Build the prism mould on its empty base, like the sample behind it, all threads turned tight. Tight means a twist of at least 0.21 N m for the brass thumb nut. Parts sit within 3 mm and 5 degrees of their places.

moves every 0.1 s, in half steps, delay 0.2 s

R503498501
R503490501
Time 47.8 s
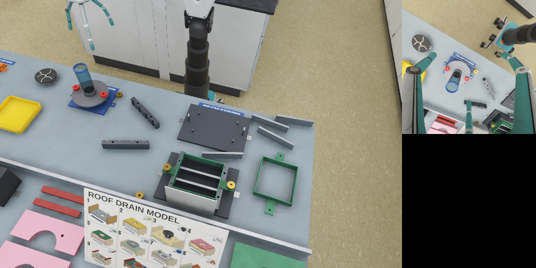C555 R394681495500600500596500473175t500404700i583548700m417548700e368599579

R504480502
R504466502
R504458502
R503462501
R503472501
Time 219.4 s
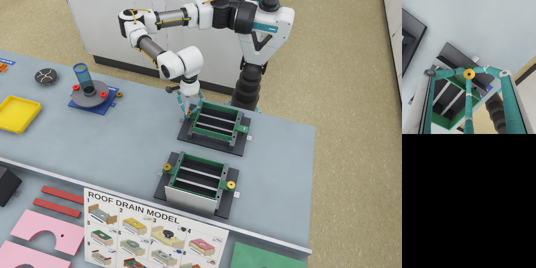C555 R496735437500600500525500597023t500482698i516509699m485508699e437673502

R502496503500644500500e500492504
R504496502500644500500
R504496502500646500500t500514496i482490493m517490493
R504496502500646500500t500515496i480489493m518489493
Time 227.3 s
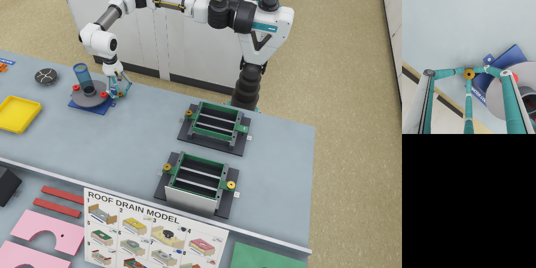C555 R413749473500600500400500496025t500481698i517509698m484509699e435675560

hold
hold
R503484501
R503466501
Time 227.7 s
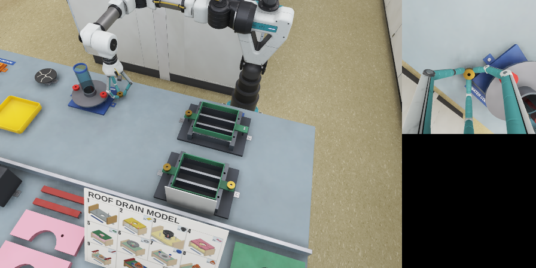C555 R413749473500600500400500496024t500482698i516508698m484508698e435675560

R504434500
R511406498500496500500
R525384492500488500500
R547378485500480500500
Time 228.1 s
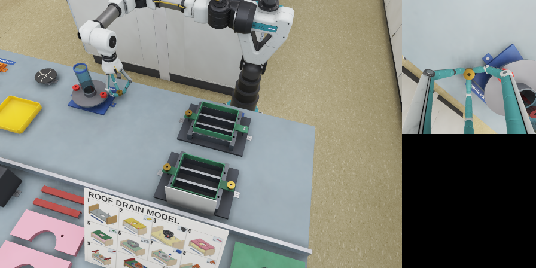C555 R413744473500600500400500496024t500482698i516508698m484508698e435675560

R575396473500466500500
R599426466501456502500i486495496
R616458460503448501500
R623480456502446499500
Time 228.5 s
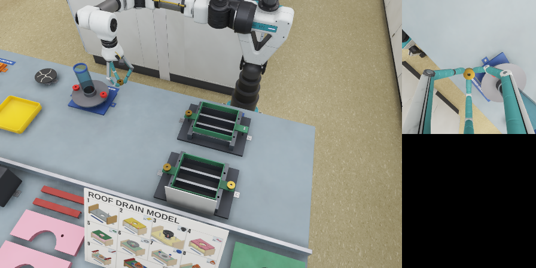C555 R420725471500600499401500485024t500482698i516508698m484508698e434674556

R626492457502444499500
R624498458500444500500
R626498457500444500500e491500435
R625498455499444498500
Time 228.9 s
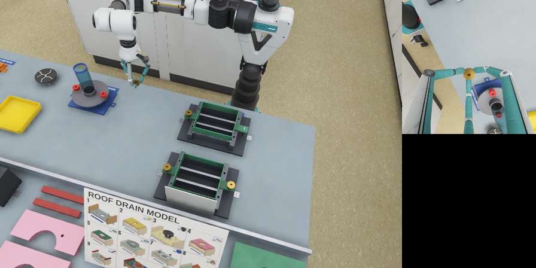C555 R440720463499600500411500454024t500482698i516509698m484508698e433675547

R625496455499444498500
R624498458501444497500
R624498458502444499500
R624498458500444500500
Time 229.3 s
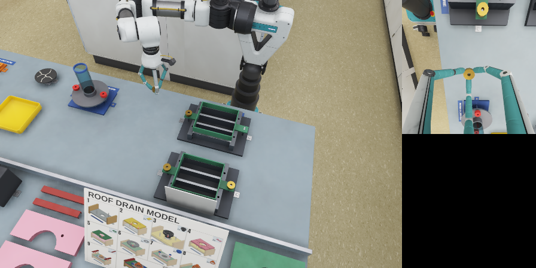C555 R465720454499600500436499423024t500482698i516509698m484508698e432675528

R625498455500442500500
R626496457499442498500e525496394
R626498457499444498500e531480397
R624496458499444498500e538476397
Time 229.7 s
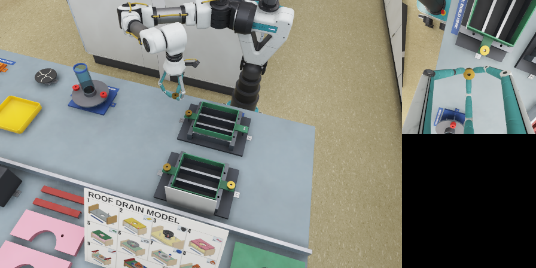C555 R487720446499600500466500406024t500482698i516509698m484508698e435675508

R624498458500444500500e546470395
R623498456500444500500t500507498i486494495m515493494e551466399
R623498456500444500500
R624496458499444498500
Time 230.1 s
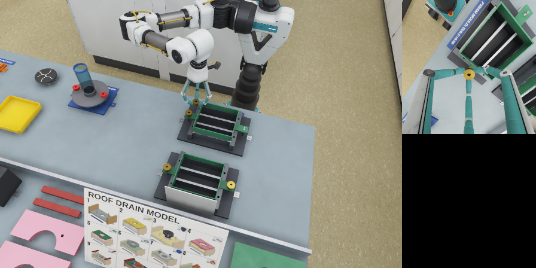C555 R506720439499600500497500400024t500482698i516509698m484508698e441671492

R624498458499444498500
R624498458499444498500
R622502459500444500500e584496412
R616506460500448500500e583496421
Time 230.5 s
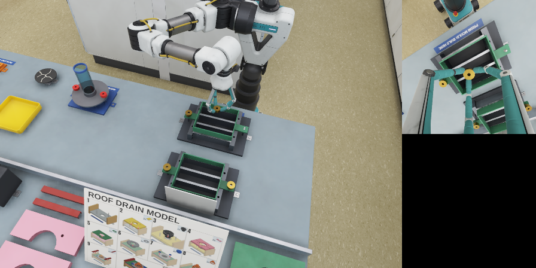C555 R527720431499600500531500405024t500482698i516509698m484508698e453667473

R600518465500454500500
R581528472499464498500
R555538483499474498500
R534540491497484499500
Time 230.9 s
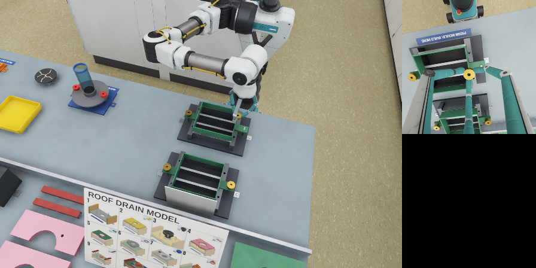C555 R548721423499600501560501420024t500482698i516509698m484508698e469667458

R517534497
R509520499
R505508501
hold
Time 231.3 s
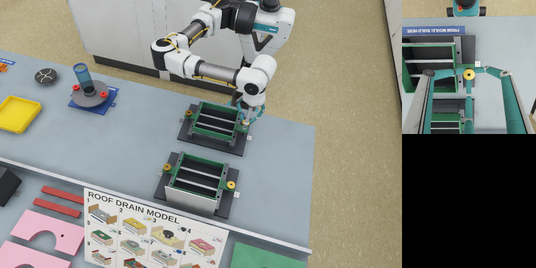C555 R555728420499600500569500428024t500482698i516509698m484508698e475670453

R501500502
hold
Rm516494494
hold
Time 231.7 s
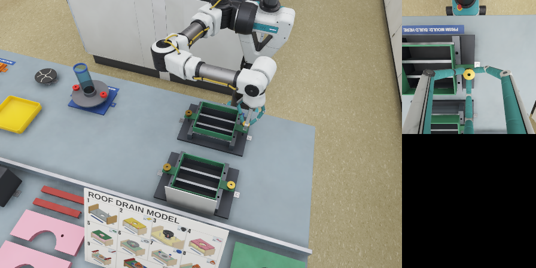C555 R556730420500600500569500428024t500482698i516509698m484508698e475671453

hold
hold
hold
hold
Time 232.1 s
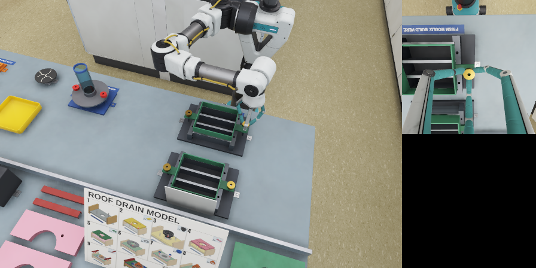C555 R555730420500600500569500428023t500482698i516509698m484509698e474671453

R504502502
R504506502
R503512501
R501514502500508500500
R501512502500548500500
R501510502500594500500
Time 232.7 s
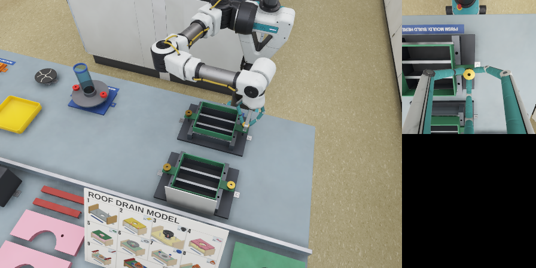C555 R555732420500600500569500428023t500482698i516509698m484509698e475672453

R501504502500628500500
R501500502500640500500
R503498505500644500500t500506499i484495495m515492495e498490504
R506498506500644500500m514491495
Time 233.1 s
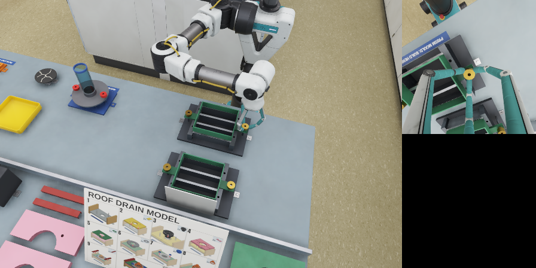C555 R555734420500600500520500402024t500482698i517508698m485510698e474673453

R509498504500644500500
R510498501500644500500i483495494m514490494
R507498496500644500500m515490494
R503498493500644500500
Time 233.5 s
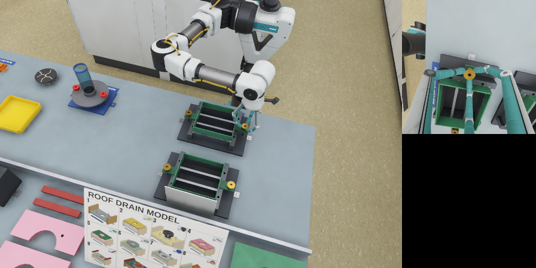C555 R556734420500600500437500422024t500483698i516510698m484510698e474671453

R498496497500644500500i485493495
R496498500498644501500i486494495m517492494
R498498504498644501500e488492507
R503500505498644501500
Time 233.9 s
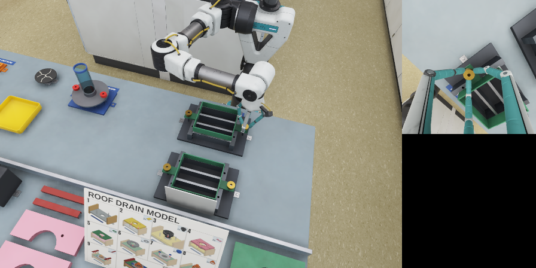C555 R555734420500600501400500499023t500482698i515509698m483508698e474671453

R504500502500644500500
R503500501500644500500
R503500501500644500500e498488504
R503500501500644500500
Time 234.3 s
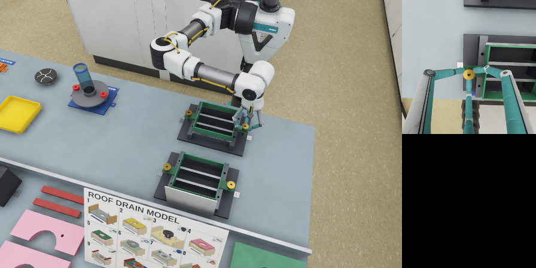C555 R555734420501600500444500583024t500482698i516509698m484509698e474669454

R503498501500644500500
R503498501500644500500
R501498502500644500500m515492494
R502500503500644500500
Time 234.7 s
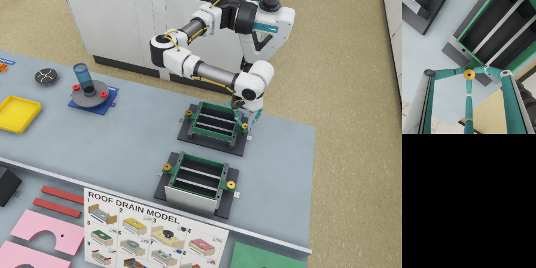C555 R555734420501600500518500598024t500482698i516509698m484509698e473667454

R502500503500644500500e498486504
R504498502500644500500
R504498502502644499500
R504498502502636499500
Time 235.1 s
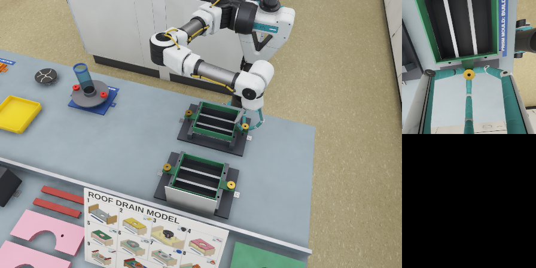C555 R555734420500600499587500549023t500482698i516509698m484509698e473665455

R503498501502594499500i485496495
R503498501500548500500
hold
hold
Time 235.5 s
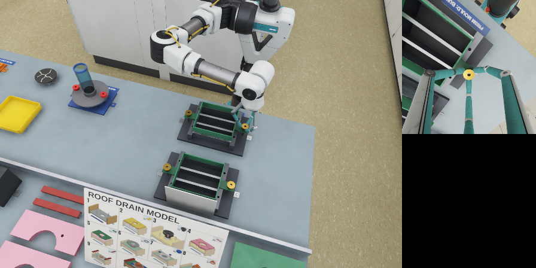C555 R555734420500600500598500480024t500482698i516509698m484509698e474663455

hold
R503498501500498500500t500505499i489497497m512494496
R503498501500488500500t500502500i496499499m504498499
R503496501500450500500t500499500i501500500m499500500
R503494501500404500500t500499500i501501500m499501500
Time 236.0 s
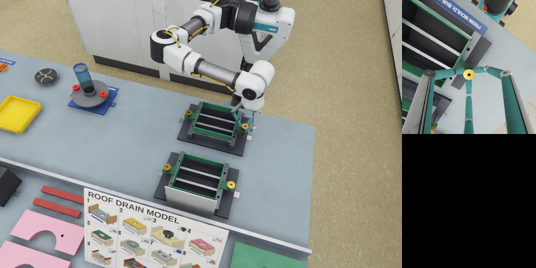C555 R555734420500600500597500477024t500482698i516509698m484509698e474663455

R503494501500372500500t500498500i502501500m499502500
R503494501501358502500t500498500i502501500m499502500
R504494502501356502500m499501500e499510498
R504496502500354500500
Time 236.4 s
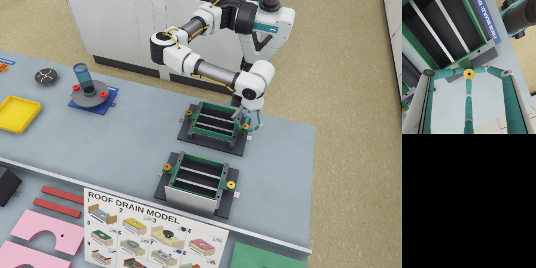C555 R555733420500600500594500534029t500480699i518511698m482510699e474664455

R502498503500354500500t500499500i501501500m498501500
R501498502500352500500t500498501i502501501m498501501
R503498501500354500500t500498501m497502501
R503498501500354500500t500498501i502501501e498508501
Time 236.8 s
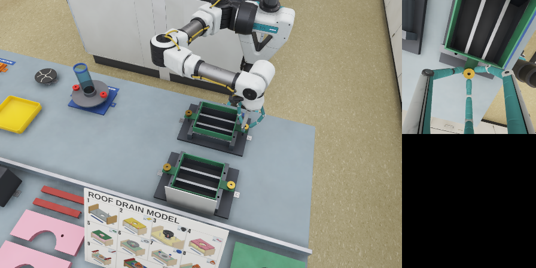C555 R555733420500600500533500594032t500477699i520511698m481511699e474666454

R503498501500354500500t500499500
R501498502500352500500
R504498502500352500500
R503498501500354500500
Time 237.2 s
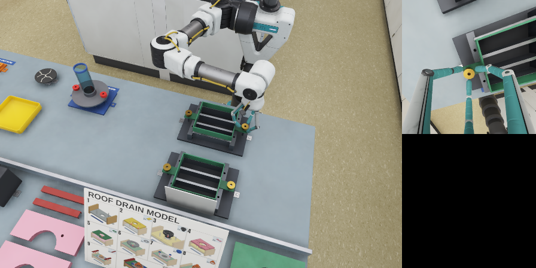C555 R555733420500600500447500585037t500475700i521512699m478513699e474668454

R504498502499354498500
R502498503499354498500
R501498502500354500500e495506503
R503498501500354500500
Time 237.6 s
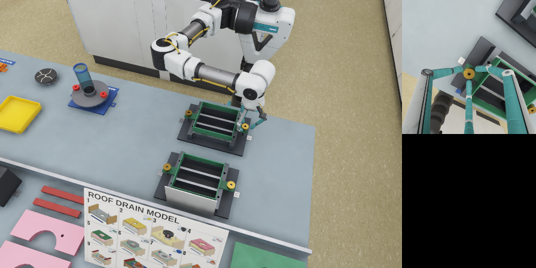C555 R555733420500600500400500500037t500475700i522512699m478513699e474671454

R503498501500354500500
R503498501500354500500
R501498502500354500500
R503500501500352500500
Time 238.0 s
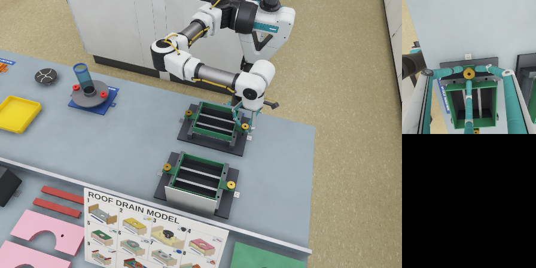C555 R555733420500600500429500429037t500475700i522512699m478513699e474671453

R504500502500352500500t500505498i494496498m506496498
R503502501500354500500t500502500i498499500m502499500
R503502501500354500500t500504500i496498500m504498500e498502501
R503504501500370500500t500502501i498499501m502499501
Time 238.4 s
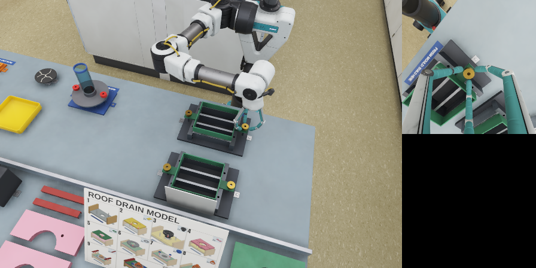C555 R555733420500600500511500401031t500478698i519511698m481511699e474673453

R502502503500452500500t500504500i497498500m503498500
R502500503500548500500t500502499i497498499m503498499
R503498501498616501500t500509497i489494496m511494496
R503498501498640501500t500512496i483491494m516490494
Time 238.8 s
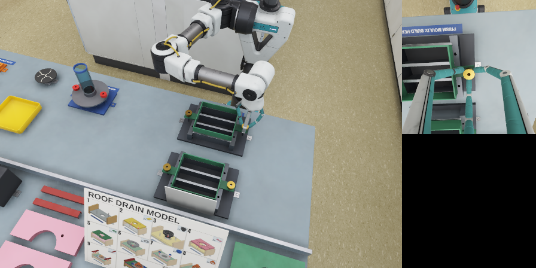C555 R555734420500600500563500423027t500480699i517510699m483510699e474673453

R503498501500646500500i482493494m516489494
R501498502500646500500i482494494
R501498502500648500500t500511497i482495494
R501498502500646500500i481495493m516489493e495492503
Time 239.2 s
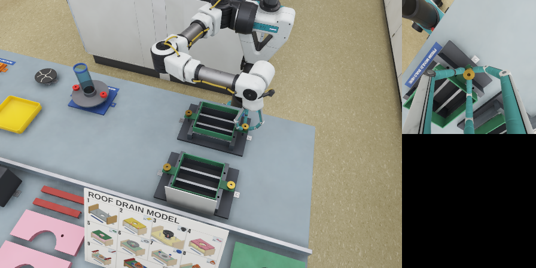C555 R555734420500600500474500403023t500482698i516507699m485510699e474673453

R501498502500646500500t500513495i478493492m519487492
R501498502500646500500t500513496
R501498502500648500500t500515495i477492491m521486491
R502498503500648500500i476492491m522486490
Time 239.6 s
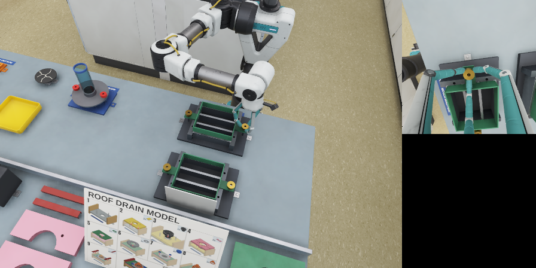C555 R555734420500600500414500450023t500482698i516508698m484509699e474672453

R502498503500646500500
R502498503500646500500i476493491e499490503
R504498502500646500500i475493491
R504498502500648500500
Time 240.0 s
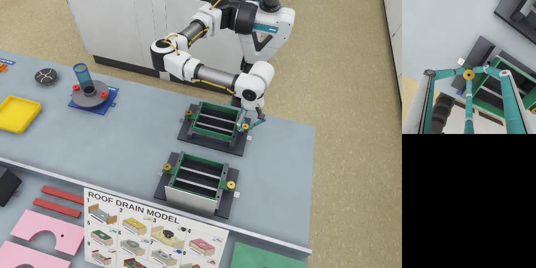C555 R555734420500600500407500536023t500483698i516508698m485509699e474671454

R504498502500648500500
R504498502500646500500
R504498502501646502500
R504498502500646500500e501484502
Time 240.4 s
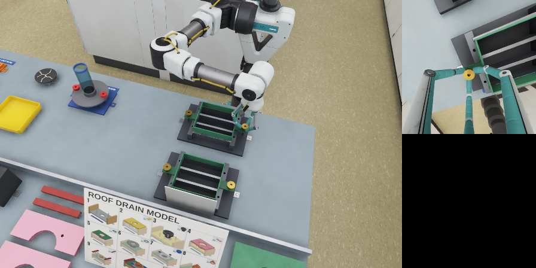C555 R555734420500600500470500596023t500483698i516508698m484509699e474669454

R504498502500648500500i475494491
R504498502500646500500
R503498501500646500500
R504498500500646500500
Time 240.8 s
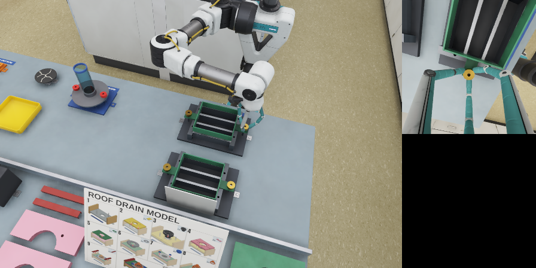C555 R555734420500600500565500576023t500483698i515509698m484509699e474666454

R504498500500648500500
R504498500500640500500
R503498498500598500500
hold
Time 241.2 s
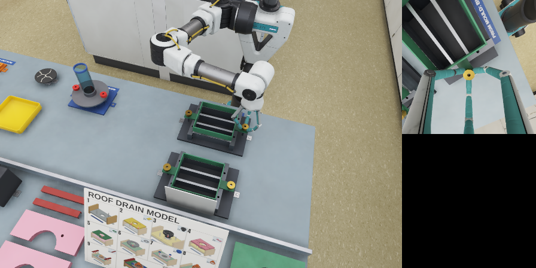C555 R555734420500600500600500508023t500483698i515509698m484509699e474665454

hold
hold
hold
R502496499t500511497i481495494m518490493
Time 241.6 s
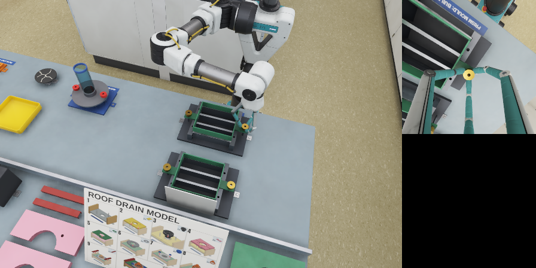C555 R555734420500600500597500476023t500483698i515509698m484509699e474665454

R502496499500488500500t500504499i493498498m506497498
R502494499500448500500t500499500i501500500m499500500
R502492499500404500500t500499500i501501500m499501500
R503490498498370501500t500498500i502501500m499501500
R504492500498358501500t500498500m499502500e500502500
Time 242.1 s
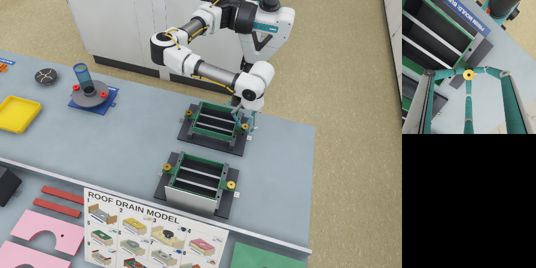C555 R555734420500600501600500493026t500481698i516510699m482509699e474665454

R504494502500354500500t500497500i502501500m498501500
R502496503500354500500t500499500m498501500
R501498502500354500500
R501498502500354500500t500499500i502501500m499501500
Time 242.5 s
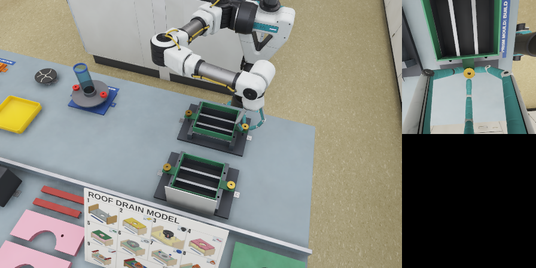C555 R556733420500600500570500571031t500478698i519511699m481511699e474665454

R503498501500354500500t500498500i502501500m499501500
R503498501500354500500t500497501i502501500m499501500
R501498502500352500500
R502498503500352500500m499501501
